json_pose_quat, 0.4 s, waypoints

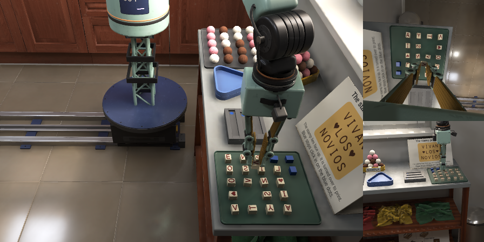R 990 391 84, 2 1 -100, -8 -100 -1, 19. Base. Camera 1583 189 751, -73 1 -68, 0 100 1
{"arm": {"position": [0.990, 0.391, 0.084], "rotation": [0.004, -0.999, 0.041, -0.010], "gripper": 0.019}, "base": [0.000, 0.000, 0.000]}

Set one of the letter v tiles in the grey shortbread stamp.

{"arm": {"position": [0.879, 0.419, 0.084], "rotation": [-0.001, -1.000, 0.012, 0.000], "gripper": 0.010}}
